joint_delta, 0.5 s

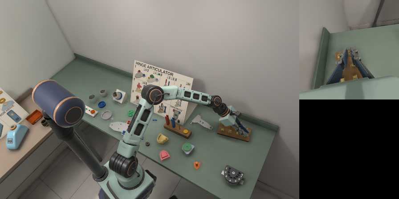R joints -15 53 -41 86 -11 28 71, 655 -280 57, 25 -62 -74, -93 -37 0, 13. Torso joints 286. Base. Camera -72 -551 1191, 36 58 -73, 72 -67 -18

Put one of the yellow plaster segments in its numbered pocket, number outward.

R469389447612475496480494 B500500500
